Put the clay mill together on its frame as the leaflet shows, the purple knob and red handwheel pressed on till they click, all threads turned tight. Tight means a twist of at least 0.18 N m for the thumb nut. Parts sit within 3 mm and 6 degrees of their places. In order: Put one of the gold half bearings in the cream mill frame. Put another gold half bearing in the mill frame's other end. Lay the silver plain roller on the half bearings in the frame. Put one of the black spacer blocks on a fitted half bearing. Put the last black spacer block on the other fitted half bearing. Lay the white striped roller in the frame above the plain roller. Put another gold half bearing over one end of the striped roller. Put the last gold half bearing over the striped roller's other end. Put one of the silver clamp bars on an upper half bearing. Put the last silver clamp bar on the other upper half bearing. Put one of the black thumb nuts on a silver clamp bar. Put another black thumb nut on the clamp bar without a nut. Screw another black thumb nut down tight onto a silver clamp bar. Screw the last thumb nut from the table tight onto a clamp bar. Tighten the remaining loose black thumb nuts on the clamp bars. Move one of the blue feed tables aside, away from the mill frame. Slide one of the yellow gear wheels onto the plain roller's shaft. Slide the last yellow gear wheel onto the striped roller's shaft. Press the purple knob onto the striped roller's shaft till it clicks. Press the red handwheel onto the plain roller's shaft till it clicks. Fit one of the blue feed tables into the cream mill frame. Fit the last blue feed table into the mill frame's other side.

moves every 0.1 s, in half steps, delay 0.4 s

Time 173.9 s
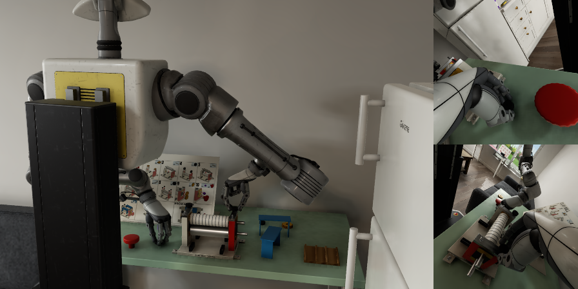C512 R517635622495600501402495518017t516534634i526567635m506567635r489547560e559584535 L447669625503600498424504565020t515469634i526434636m507431635r489456572e345603626

Rt500501500i500501500m500500501 L502466496500498500500t501483494m500510496r500500497
Rt500499500m500501500 L510442494500492500500t501483494i498508497r500499497
L520424488500486500500t501482494r500499497
R497498496t500499500i500501500m500501500 L530412482500482500500t501482494r500499497
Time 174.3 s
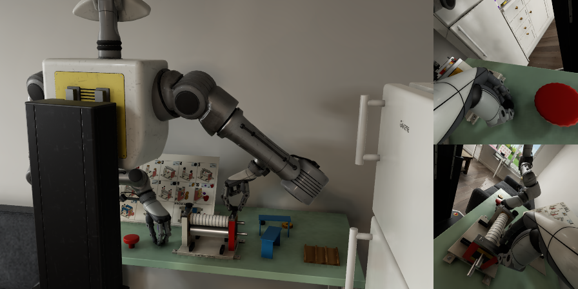C512 R517635622495600501402495518017t516534634i526567635m507567635r489547560e560584535 L447669625503600498424504565017t516466634i526434635m507432635r489456567e345603626

R497496496t500499500m500501500 L537404481500478500500t501482494m499510496r500499497
R498490499t499495500i500505500m500505500 L542404482500474500500t501482494e535516489
R499480502500502500500t499492500i500508500m500511499r500498505 L548408478500472500500t501482494r500499499e549522485
R501476512500506500500t499492500i500508500m500510499 L553424478500468500500t501482494e560526482
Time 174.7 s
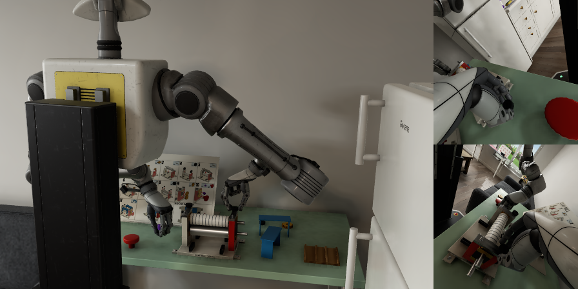C512 R517635622495600501402495518020t516532634i526569636m506568636r489547560e560584535 L449658624503600498421504561017t516466634i525434635m507432635r489455563e344603627

R503484529500512500500t499496500m500505500r500499506 L557448483500466500500t501482494e566530474
R504496552500520500500r500499506 L553470485500468500500t500482494
R508504574500526500500r500499505 L544484490500474500500t500482494
R509510584501530498500r500499503 L529498493503482499500t500482494
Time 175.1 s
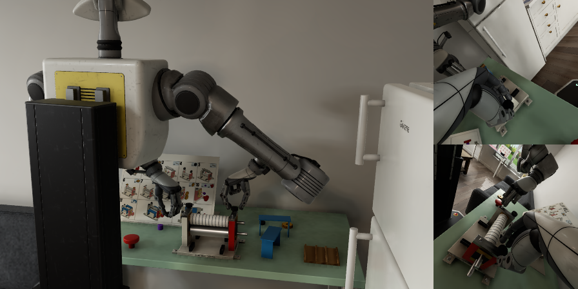C512 R517633622495600501402495519031t515527634i526574636m506574636r489546562e560583535 L458638620503600498411504545017t516466634i525434635m507432635r489454561e351606625

R512512588501534498500 L516510495503490499500t500482494
R519520583501534498500 L506512497t500482494
R533532574504534497500r500500501 L502506496t500482494
R546544566504532497500 Lt500482494
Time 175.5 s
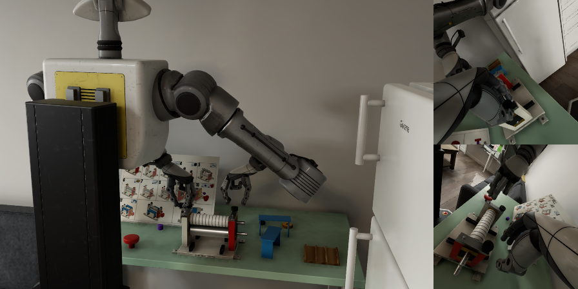C512 R519632633495600501405495532040t514523634i526579636m506579636r489544570e559584542 L470630617503600499403503523017t516466634i525434635m507432635r489454560e364612619

R557552555501530498500 Lt500482494
R560554548501528498500 Lt500482494
R561554547504528497500 Lt499482494
R561554547502528496500 Lt499482495
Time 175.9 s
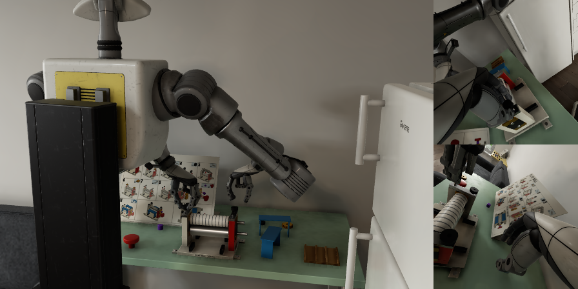C512 R524637651496600501416496554040t514523634i526579636m506579636r489544571e554588552 L473632617503600500402503519017t516466634i525434635m507432635r489454560e366613616

R559556547502528496500 Lt499482495
R551552541502524496500 Lt499482494
R538544530502518496500 Lt499482494
R524536515502512496500 Lt499482494
